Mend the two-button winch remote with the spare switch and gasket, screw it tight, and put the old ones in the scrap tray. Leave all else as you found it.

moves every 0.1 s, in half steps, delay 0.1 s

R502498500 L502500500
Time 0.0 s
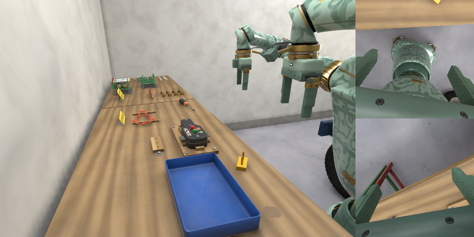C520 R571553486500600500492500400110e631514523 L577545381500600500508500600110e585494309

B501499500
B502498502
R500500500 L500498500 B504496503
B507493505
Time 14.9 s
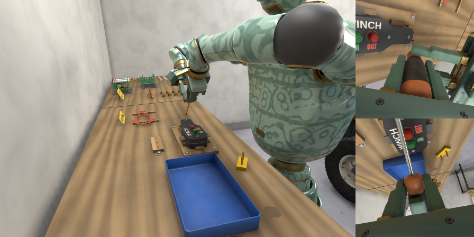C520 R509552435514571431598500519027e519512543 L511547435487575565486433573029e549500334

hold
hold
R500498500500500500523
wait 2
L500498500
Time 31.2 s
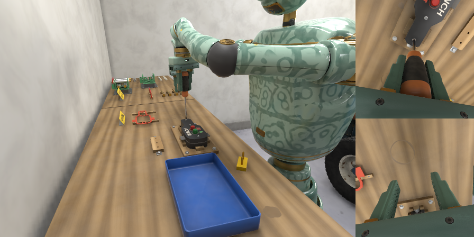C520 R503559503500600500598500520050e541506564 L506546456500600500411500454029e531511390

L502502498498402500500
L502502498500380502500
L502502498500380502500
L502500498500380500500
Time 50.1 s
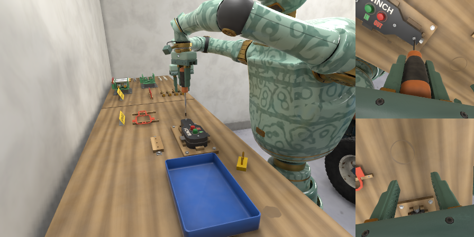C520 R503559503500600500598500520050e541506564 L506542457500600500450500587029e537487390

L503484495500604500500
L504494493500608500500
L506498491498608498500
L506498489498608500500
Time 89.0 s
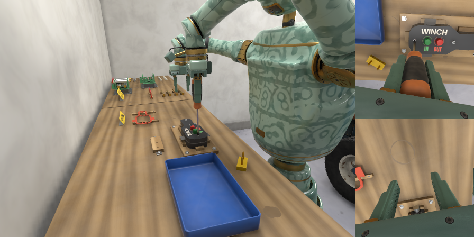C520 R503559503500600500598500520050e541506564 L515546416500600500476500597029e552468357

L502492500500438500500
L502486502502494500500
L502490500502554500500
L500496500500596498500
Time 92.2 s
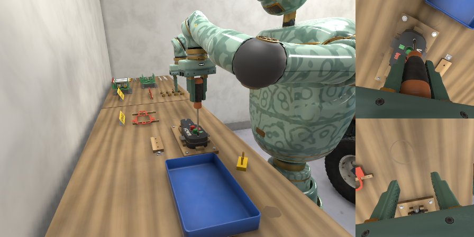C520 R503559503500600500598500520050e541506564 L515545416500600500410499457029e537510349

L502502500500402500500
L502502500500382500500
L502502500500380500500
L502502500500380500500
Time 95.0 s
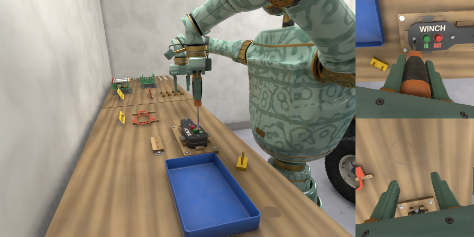C520 R503559503500600500598500520050e541506564 L515544416500600500528499596029e547478351

L502500500500616500500
L502500500500616500500
L502500500500616500500
L502500500500618500500
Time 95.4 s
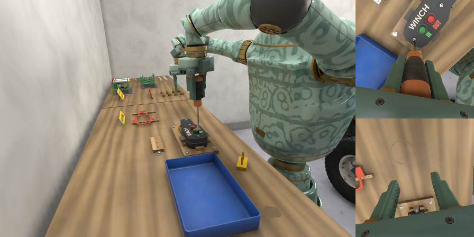C520 R503559503500600500598500520050e541506564 L515544416500600500591500541029e543489349

L502500500500618500500
L502500500500618500500
L502500498500616500500
L502500498500616500500
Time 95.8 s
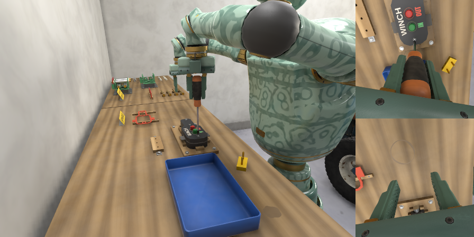C520 R503559503500600500598500520050e541506564 L515544416500600500591500457029e540499348

L502500500500618500500
L502500500500618500500
L502500500500616498500
L502500498500616500500e492534509
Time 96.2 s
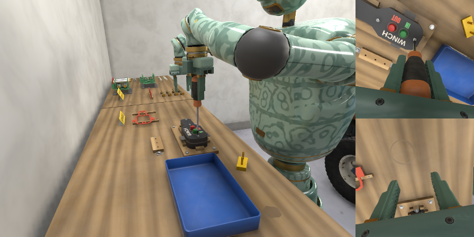C520 R503559503500600500598500520050e541506564 L515544416500600500527500404029e538508349

L502500498500618500500e498512502
L500498498500618500500e500502500
L500498500500616498500e500500500
L500498500502616498500e500498500
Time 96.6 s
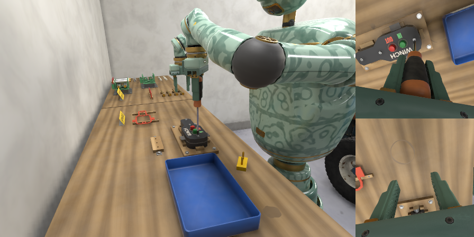C520 R503559503500600500598500520050e541506564 L515544416500600500444500417029e537510350

L500500500502610500500e500500500
L500500498500570500500
L502502500500526500500
L502508500
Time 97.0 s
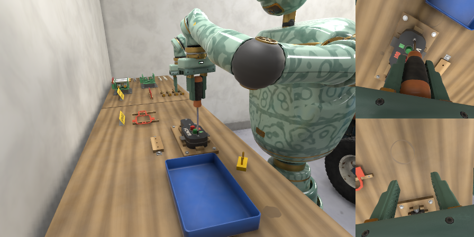C520 R503559503500600500598500520050e541506564 L515544415500600500410500456029e537511350

L502510500
L502506500500500500500
hold
hold
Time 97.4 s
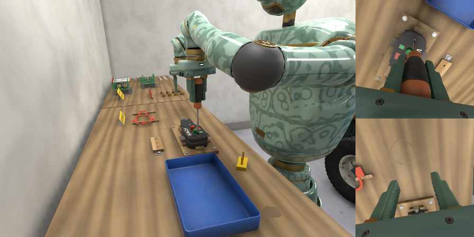C520 R503559503500600500598500520050e541506564 L515546416500600500410500456029e537512350

L502502500500452500500
L502502500500402500500
L502500500500382500500
L502500500500380500500
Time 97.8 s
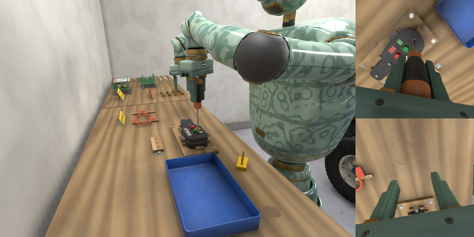C520 R503559503500600500598500520050e541506564 L515546416500600500447500415029e538505348

L502500500500380500500
L502500500500380500500
L502500502498382500500
L502500502498382500500
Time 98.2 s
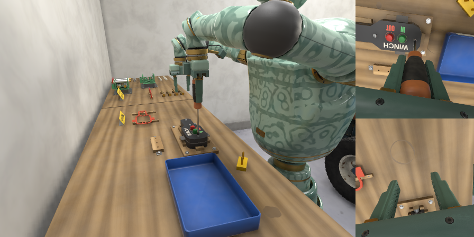C520 R503559503500600500598500520050e541506564 L515546416500600500531501405029e542494348

L502500502498382500500
L502500500500380500500
L500498500500380500500
L500498500500382500500
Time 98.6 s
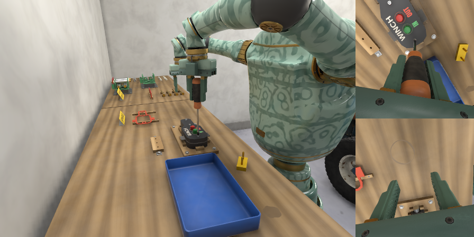C520 R503559503500600500598500520050e541506564 L515546416499600500593501464029e545483350

L500498502500382500500
L502498502500382500500
L502498500500382500500e525446530
L500498500500382500500
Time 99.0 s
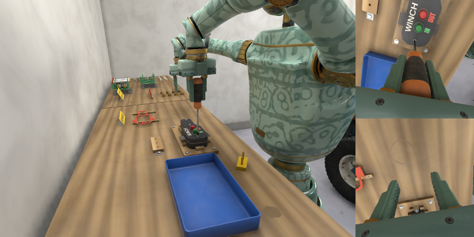C520 R503559503500600500598500520050e541506564 L515546416500600500588500548029e550472355

L500498500500380500500e516468522
L500498500500382500500e505492505
L502498500500382500500e499504496
L502498498502382500500e501502496
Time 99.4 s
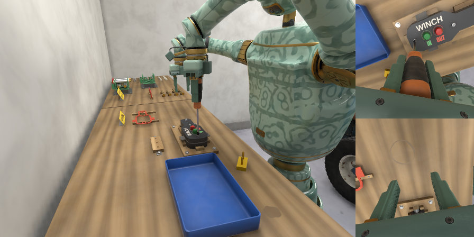C520 R503559503500600500598500520050e541506564 L515546416500600499520501598029e552468358

L502498498502380500500e501500496
L502496500502390498500e499502496
L502490500502436498500e496510489
L502486500502494498500e493518482
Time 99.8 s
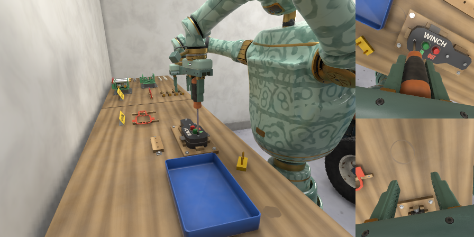C520 R503559503500600500598500520050e541506564 L515545416500600500451500587029e552468357

L500490500502554500500
L500496500500596500500
L502500500500614500500
L502500500500616500500
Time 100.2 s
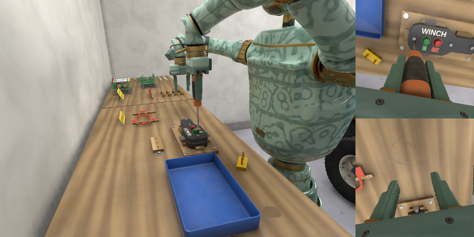C520 R503559503500600500598500520050e541506564 L515544416500600500507499600029e548477352

L502500500500616500500
L502500500500618500500
L502500500500618500500
L502500500500618500500
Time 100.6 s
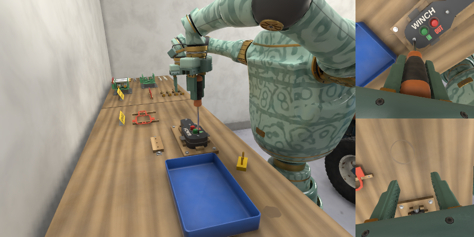C520 R503559503500600500598500520050e541506564 L515544416500600500581500559029e544487349

L502500500500616500500
L502500500500616500500
L502500500500616500500
L502500500500618500500
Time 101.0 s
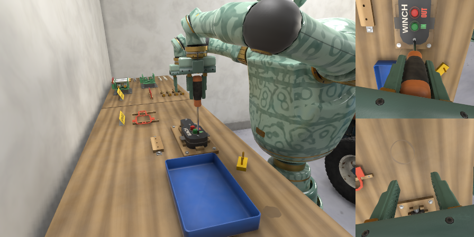C520 R503559503500600500598500520050e541506564 L515544416500600500598500478029e540497348

L502500500500618500500
L502500500500618500500
L502500498500618498500
L502500498500616498500
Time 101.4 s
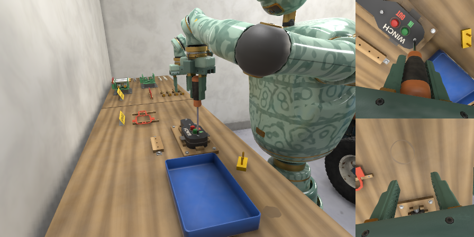C520 R503559503500600500598500520050e541506564 L515544416500600500546500411029e538507349

L502500500502616500500e495524505
L502498500502618500500e500504500
L500498498500616500500e500498500
L500498498500616500500e500500500
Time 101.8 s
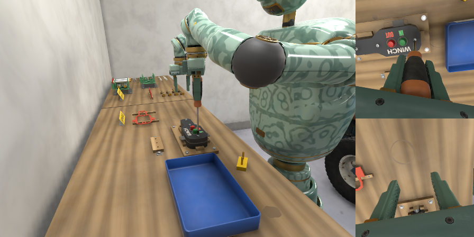C520 R503559503500600500598500520050e541506564 L515544416500600500463500407029e537510349

L500500500500616500500e500502500
L500498500502610500500e500504500
L502500500500570500500
L502504500500526500500
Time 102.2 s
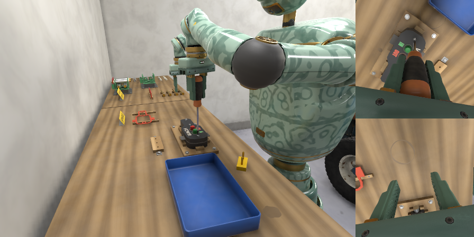C520 R503559503500600500598500520050e541506564 L515544416500600500411500455029e537511350

L502508500
L502508500
L502506500
L500502500
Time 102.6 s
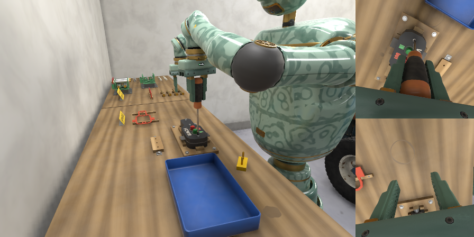C520 R503559503500600500598500520050e541506564 L515545416500600500410500456029e537512350

hold
hold
L502502500500452500500
L502502500500402500500
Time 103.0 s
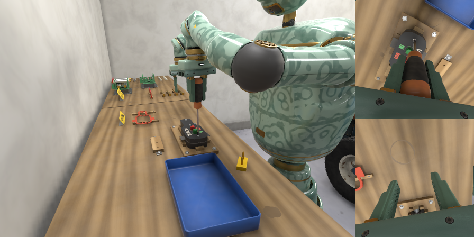C520 R503559503500600500598500520050e541506564 L515545416500600500416500445029e537511349

L502502500500382500500
L502502500500380500500
L502502500498380500500
L502500502498380500500
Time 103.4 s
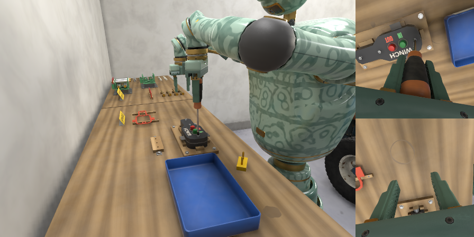C520 R503559503500600500598500520050e541506564 L515546416499600501488500401029e540500347

L502500502498380500500
L502500500500382500500
L502500500500382500500
L502500502500380498500
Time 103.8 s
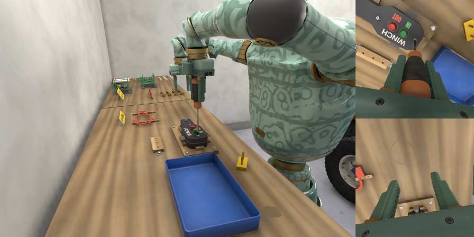C520 R503559503500600500598500520050e541506564 L515546416499600500568501427029e543488348

L502500502500380498500
L502500502500382500500
L502498500500382500500
L500498500500382498500
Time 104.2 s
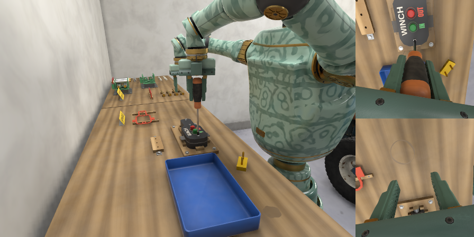C520 R503559503500600500598500520050e541506564 L515546416499600500600501506029e547478352

L500498500500382498500
L502498502500380500500
L502498500500380500500e518464524
L502498500500382500500e508484512
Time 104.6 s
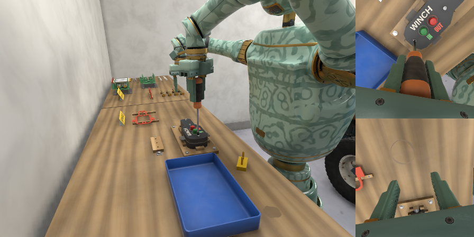C520 R503559503500600500598500520050e541506564 L515546416499600500559500581029e552469357

L502498500500382498500e502498502
L502498500502382498500e500502498
L502498500502380498500e499504496
L502496500502390500500e498502498
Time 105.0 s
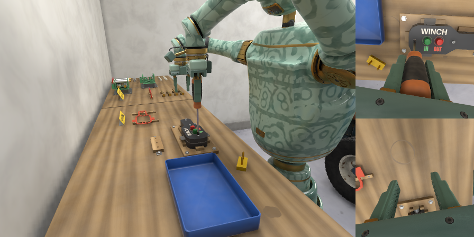C520 R503559503500600500598500520050e541506564 L515546416500600499476501597029e552468358

L502490500502438500500
L502486500502494498500
L502490500502554498500
L500496500500596500500
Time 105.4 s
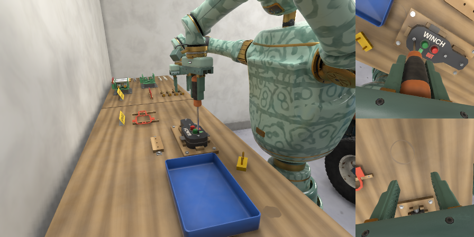C520 R503559503500600500598500520050e541506564 L515544416500600501466500594029e551469356

L500500500500614500500
L500500500500616500500
L502500500500616500500
L502500500500618500500
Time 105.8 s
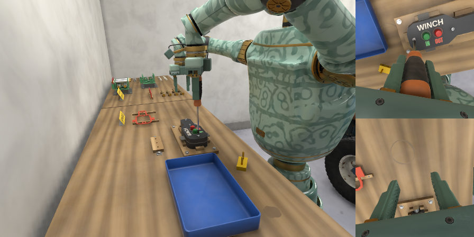C520 R503559503500600500598500520050e541506564 L515544416500600500548499588029e546480351

L502500500500618500500
L502500500500616500500
L502500500500616500500
L502500500500618500500
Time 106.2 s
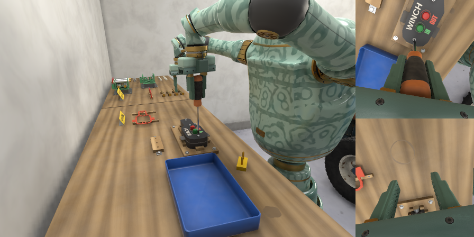C520 R503559503500600500598500520050e541506564 L515544416500600500598500521029e542491349

L502500500500618500500
L502500498500616500500
L504500499500616500500
L504500501500618500500
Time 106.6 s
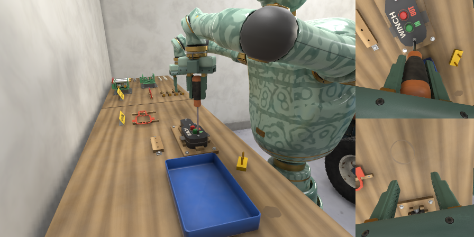C520 R503559503500600500598500520050e541506564 L515544416500600500580500439029e539501348

L502500500500618498500
L500500500500618498500
L500500498502616500500e493534507
L502500498502616500500e498516502
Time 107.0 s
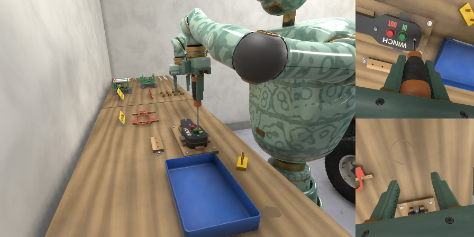C520 R503559503500600500598500520050e541506564 L515544416500600500505500400029e537510349

L502498498500618500500e500502500
L502498500500618500500e500500502
L500498500500616500500e500500502
L500500500500608500500e500498500
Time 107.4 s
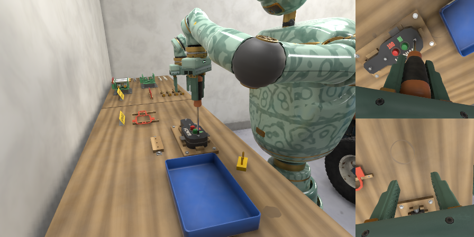C520 R503559503500600500598500520050e541506564 L515544416500600500428500431029e537510349

L500500500500570500500
L500502500
L502506500
L502510500500500500500
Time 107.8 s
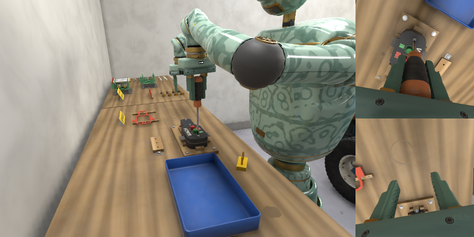C520 R503559503500600500598500520050e541506564 L515545416500600500410500456029e537511350

hold
hold
L502502500500452500500
L502502500500402500500
